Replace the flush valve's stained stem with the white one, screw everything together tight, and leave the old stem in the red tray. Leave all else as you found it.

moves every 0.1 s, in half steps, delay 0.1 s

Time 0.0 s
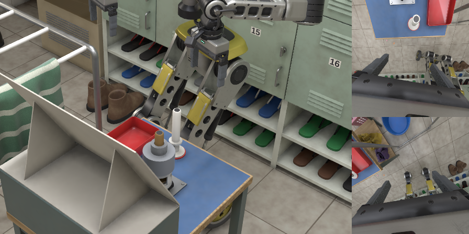C538 R449729659500600500442500581110e422685725 L528729594500600500442500581110e596686615

hold
L497500494500508500500
L491500485500520500500e488506488
L481500471500538500500e477498482
L471500456500558500500e464486478
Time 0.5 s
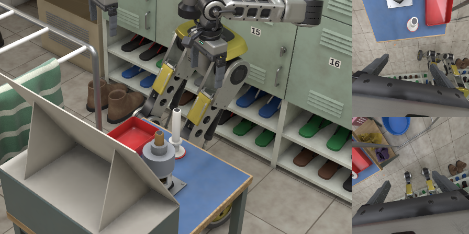C538 R449729659500600500442500581110e422685725 L527729592500600500451500587110e595686614

L462502443500574500500e454464481
L457502434500588500500e443450483
L452500427498596500500e434454480
L449502425498600502500e427466477
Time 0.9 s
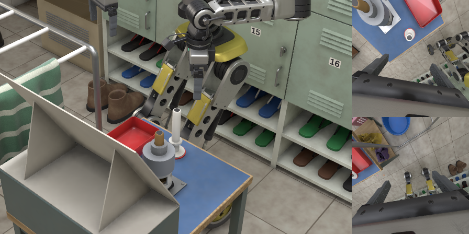C538 R449729659500600500442500581110e422685725 L519729579501600501507499600110e585679610

L451504423500600502500
L451506423498600502500
L449512425498600502500
L449516425498600500500
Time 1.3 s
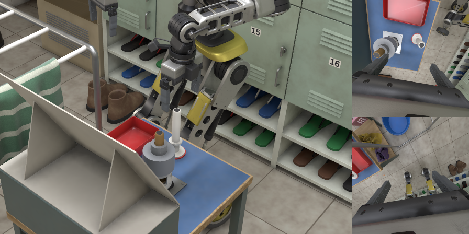C538 R449729659500600500442500581110e422685725 L508731563500600501572499569110e569674605

L452522427498598500500
L456528432498590502500
L464528443498574502500
L475522461498550502500
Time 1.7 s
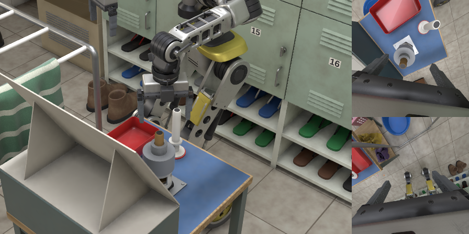C538 R449729659500600500442500581110e422685725 L498736548500600501600500507110e550678601

L486512478498528500500
L494504491
L497500496498502500500
hold
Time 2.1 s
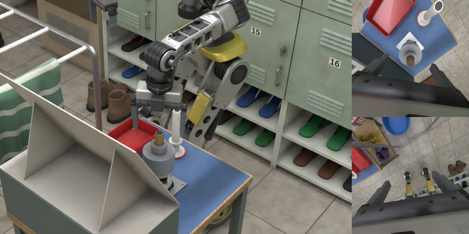C538 R449729659500600500442500581110e422685725 L495739545500600501599500489110e541682600

hold
hold
L502510498500518500460
L503524493500536500460
L504542489500546500474
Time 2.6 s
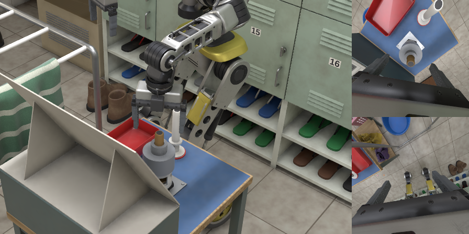C538 R449729659500600500442500581110e422685725 L495739544500600500599500484092e542682599

L502554489500546500500
L501552494500530500500
L502542498500512500500
L502528500
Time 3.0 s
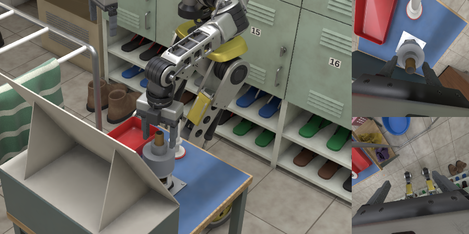C538 R449729658500600500442500581110e422685725 L496750542500600500590500456066e541687598

L500518500500500502460
L500510500500500500460
L500506500500500500460
L500506500500500500490
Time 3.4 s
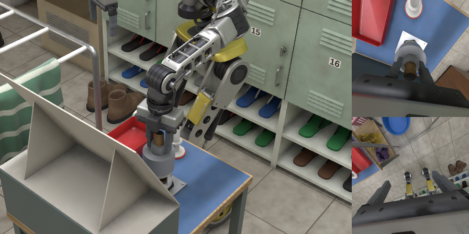C538 R449729659500600500442500581110e422685725 L496753542500600500589500454042e541689597

L500506500500494500490
L500506500500470500490
L500506500500438500500
L500506502500412500500
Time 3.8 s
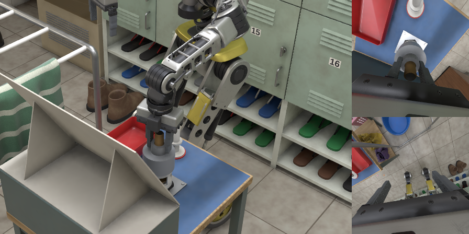C538 R449729659500600500442500581110e422685725 L496753542500600500592500462042e541689598

L500506502500396500500
L502504502502390500500
L502504502502390500500
L502504502502392500500e490490504
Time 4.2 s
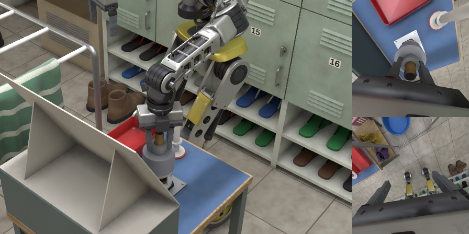C538 R449729659500600500442500581110e422685725 L496753542500600499595500531042e541688598

L502504502500392500500
L502504502500392500500
L502504502500390500500
L502504502500390502500
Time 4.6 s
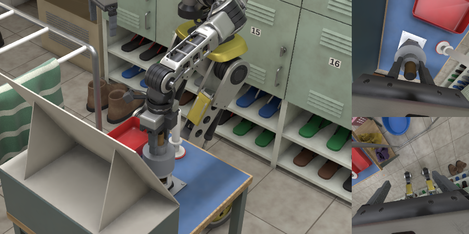C538 R449729659500600500442500581110e422685725 L496753542500600500545500589042e539686599

L502504502500392502500
L502504502500392500500
L502504502500390500500
L503504504500390500500
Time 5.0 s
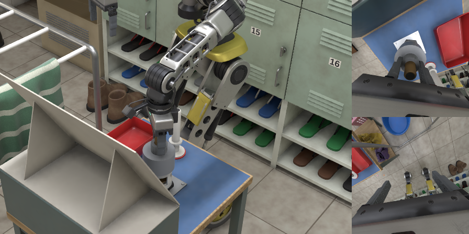C538 R449729659500600500442500581110e422685725 L496753542500600500468500595042e538685599

L503504504500392500500
L503504504500392500500
L503504504500392500500
L503504504500392500500e506500499
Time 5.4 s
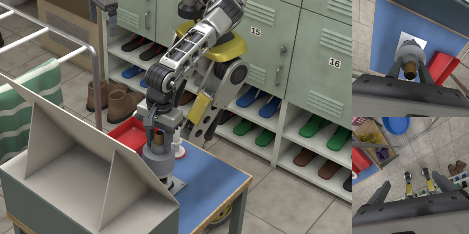C538 R449729658500600500442500581110e422685725 L496753542500600500410500543042e537683600

L503504504500390500500
L503504504500390500500
L501504504500392500500e504498501
L501504504500392500500
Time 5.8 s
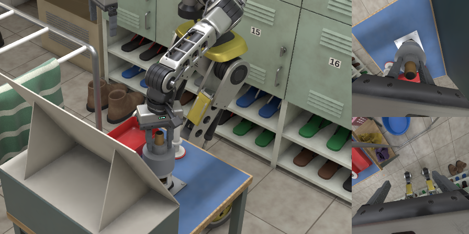C538 R449729658500600500442500581110e422685725 L496753542500600500406500466042e537683600

L501504504500392500500e506502499
L501504504500392502500
L501504504500390502500
L500504502500390500500e504500501
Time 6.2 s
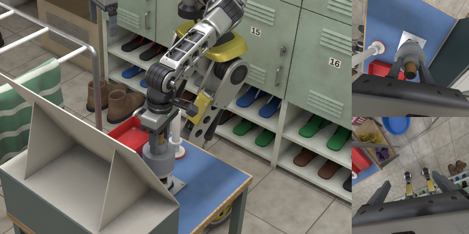C538 R449729658500600500442500581110e422685725 L496753542500600500458500409042e537683600

L500504502500394500500
L500504502500406500500
L500504502500422500516
L500504502500452500500
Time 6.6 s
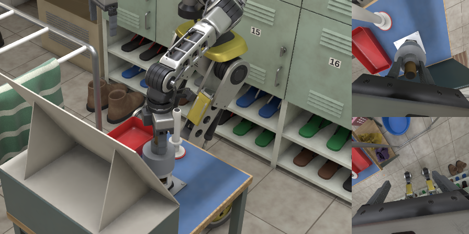C538 R449729659500600500442500581110e422685725 L496753542500600500532500405042e536683600

hold
hold
L500500500500504500500
L500500500500532500500
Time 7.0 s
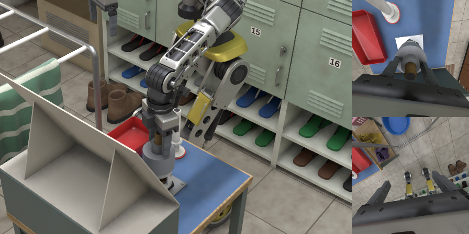C538 R449729659500600500442500581110e422685725 L496753542500600500551500414058e536683600

L500500500500562500500
L500500500500586500500
L500500500500602500500
L500500500500608500500
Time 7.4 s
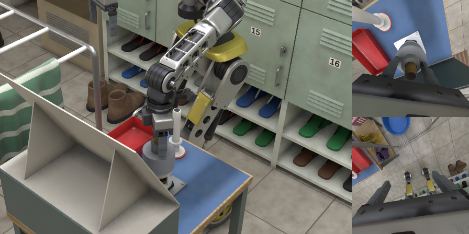C538 R449729659500600500442500581110e422685725 L496753542500600500513500401058e537684600

L500500500500608500500
L502500500500608500500
L500500500500608500500
L500502500500608500500
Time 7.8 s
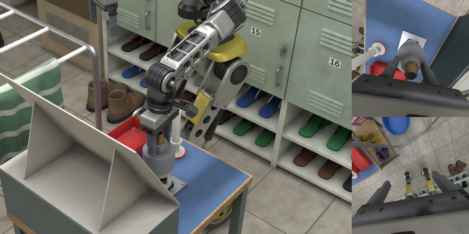C538 R449729659500600500442500581110e422685725 L496753542500600500446500416058e539685599

L500502500500610500500
L500500500500610500500
L500498500500608500500e500502498
L500500500500608500500
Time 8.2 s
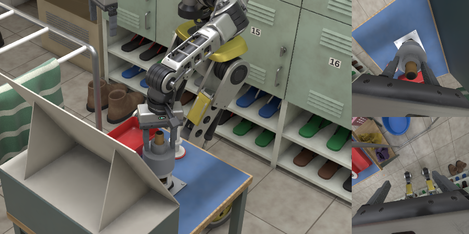C538 R449729658500600500442500581110e422685725 L496753542500600500400500492058e541687598

L500500500500608500500
L500502500500608500500
L500500500500608500500
L500500500500610498500
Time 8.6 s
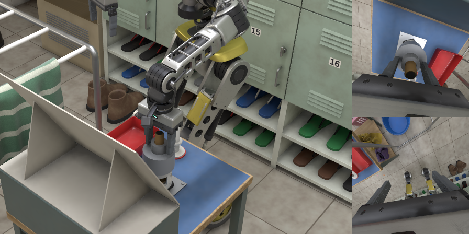C538 R449729659500600500442500581110e422685725 L496753542500600500419500558058e541688598

L500500500500610498500
L500500500500608500500
L500500500500606500500
L500500500500596500500e500500500
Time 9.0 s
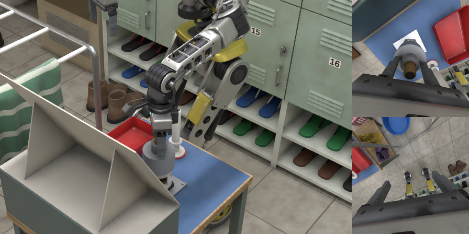C538 R449729659500600500442500581110e422685725 L496753542500600500496500600058e542689597

L500500500500578500500
L498500500500546500500
L500500500
hold
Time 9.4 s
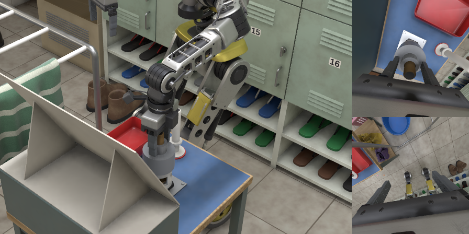C538 R449729659500600500442500581110e422685725 L496753542500600500550500587058e542690597

hold
L500500500500500500460
L500500500500500500460
L501500504500500500460
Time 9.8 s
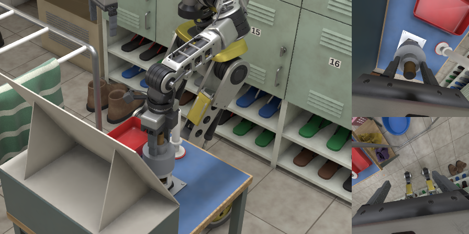C538 R449729659500600500442500581110e422685725 L496753542500600500551500586042e542690597

L500500502500500500490
L500500502500494500490
L500500502500468500490
L500500502500438500500
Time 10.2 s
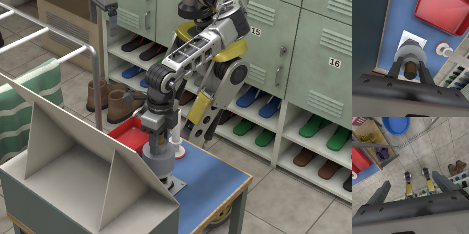C538 R449729658500600500442500581110e422685725 L496753542500600500547500588042e542690597

L500500502500412500500
L500498502500398500500
L500498502500392500500
L500498502500390500500
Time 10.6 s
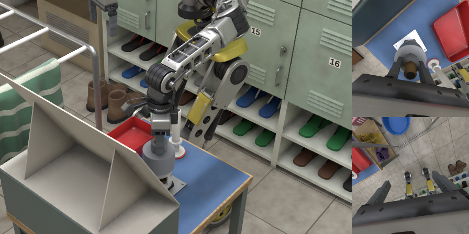C538 R449729658500600500442500581110e422685725 L496753542500600500484500599042e541689598

L500498502500388500500
L500498502500388500500e493486505
L500496502500390500500
L500496502500390500500
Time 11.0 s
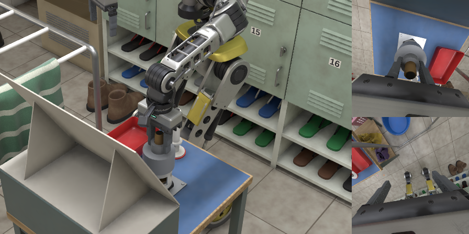C538 R449729658500600500442500581110e422685725 L496753542500600500417500556042e540687598

L500496502500390500500
L500496502500390500500
L502496502500388500500
L502496502500388500500
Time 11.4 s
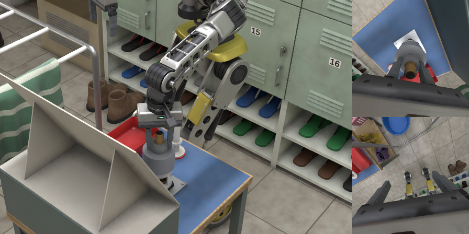C538 R449729658500600500442500581110e422685725 L496753542500600500402500479042e539685599

L502494502500390500500
L502494502500390500500
L502494502500390500500
L502494502500390500500
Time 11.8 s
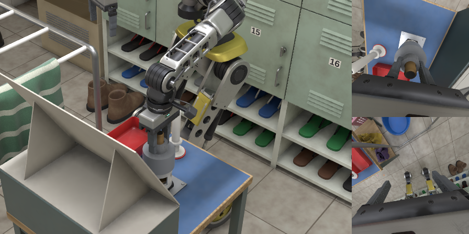C538 R449729658500600500442500581110e422685725 L496753542500600500448500415042e538684599

L502494502500388500500
L502494502500390500500
L502494502500402500500
L502492502500420500500
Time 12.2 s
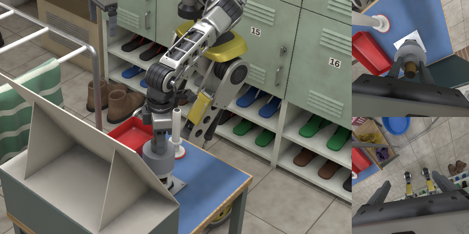C538 R449729658500600500442500581110e422685725 L496752542500600500524500403042e537683600

L500496502500454500500
L500500500500484500500
L500500500
hold
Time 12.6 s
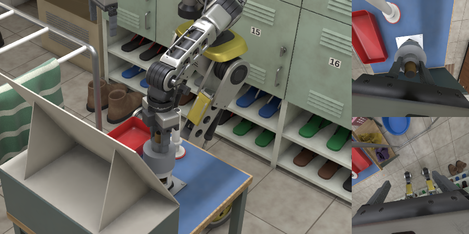C538 R449729658500600500442500581110e422685725 L496752542500600500551500414042e536682600

L500498500
L500488500500508498500
L500472500500516500500
L498448500500530500500
L500426500500542500500
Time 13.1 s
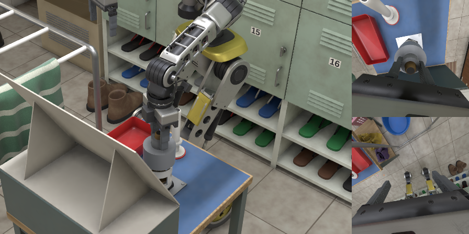C538 R449729658500600500442500581110e422685725 L496748542500600500544500410042e536681601

L500408502500554500500e507484505
L509404503500562500500
L533416505500574500500
L559432511500584500500
